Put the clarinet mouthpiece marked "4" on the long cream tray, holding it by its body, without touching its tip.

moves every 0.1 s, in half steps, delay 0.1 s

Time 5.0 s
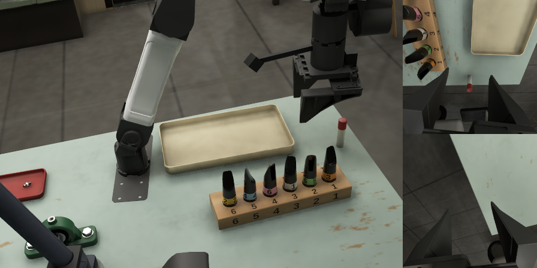C541 R534642290501600501498499600075 L529642439501600499496501600075

hold
L498498493496490499500
L496496483488472497493
L491492471481452495500
L485486461475436493494
L480482458470424494500
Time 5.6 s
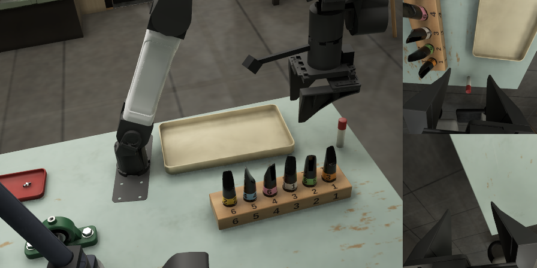C541 R534642290501600501498499600075 L527641437502600494482506598062

L474482456468418496495
L472482458465414499500
L471484459464412503494
L473484460464412505500
L473486460463414509495
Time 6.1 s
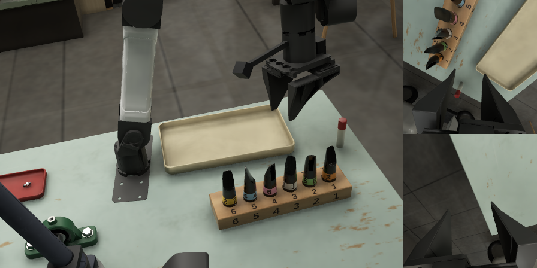C541 R534642290501600501498499600075 L520639432507598481444520580051

L473486460462414511500
L473488460460416512494
L473488460459418514500
L473490460459420516492
L476492459458422518500
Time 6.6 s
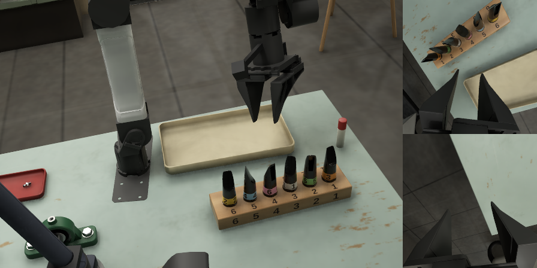C541 R534642290501600501498499600075 L512638427512593466412526540032

L476494459458424520500
L478496457459428522500
L480500458459432524500
L482502456460440527500
L486504459462448525500
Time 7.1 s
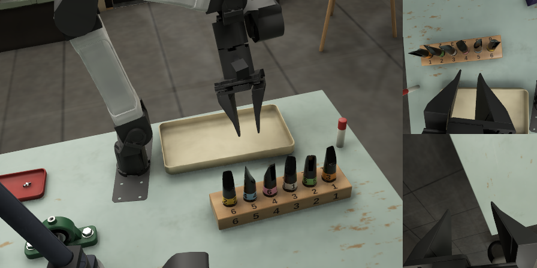C541 R534642290501600501498499600075 L504639419516585451401515493032

L491504465469460523500
L495504472475470518500
L499502479482480512500
L500500485488488507500
L501498490
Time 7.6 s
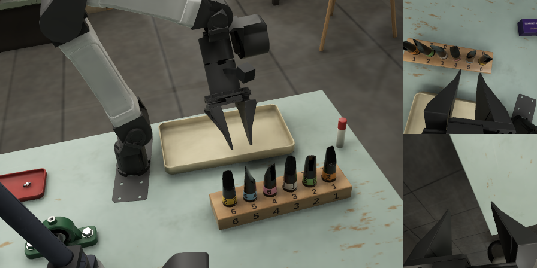C541 R534642290501600501498499600075 L501641414516580443403501475032

hold
hold
hold
L513514499499498498500
L518532501500498494500
L524552496500496494500
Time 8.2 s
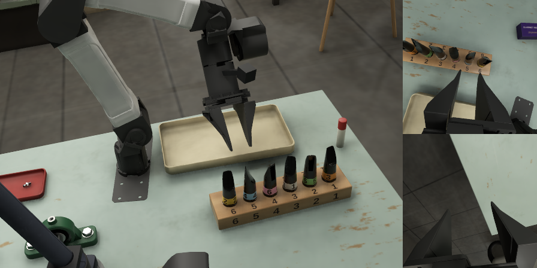C541 R534642290501600501498499600075 L501641413516580441404500474032

L525562490500494494500
L528562480499494496500
L530558473
L529550468501494496500
L527542468503494497500
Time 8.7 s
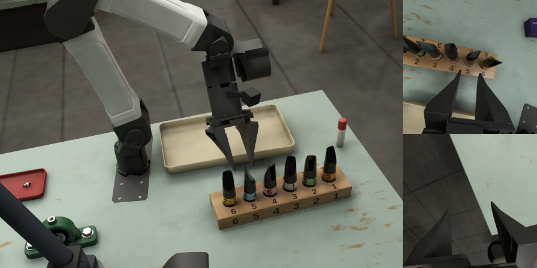C541 R534642291501600501498499600075 L502652411514579441404497473032

L522532471503496497500
L519524474504496499500
L513516481502498499500
L508510484502498499500
L506508491
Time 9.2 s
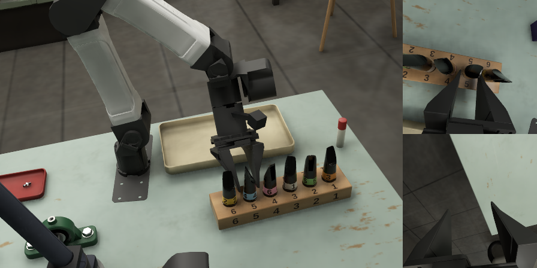C541 R534642291501600501498499600075 L503658404514580441404497474032

hold
hold
hold
L504502501502498501487
hold
